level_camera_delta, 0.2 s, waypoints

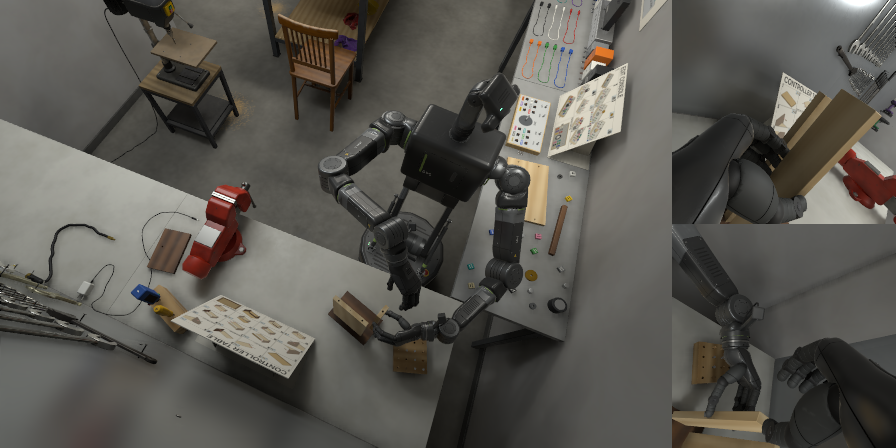R 180 1014 221, -23 92 -31, 73 -5 -68, 44, tips 15 17 124, 21 76 125, 4 76 125, -13 77 121, -27 78 110. L 142 1187 171, -78 22 59, 62 16 77, 39, tips 16 -16 125, 21 -72 126, 4 -70 125, -12 -65 121, -27 -88 110. Base. Camera 1380, -1 91 41, 100 1 0

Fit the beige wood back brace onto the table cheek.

R500500500500500500499t500500500i500500500m500500500r500501500l500500500 L500509500500500500485t504453481i499528490m500515493r500503500l499498499 B500500500
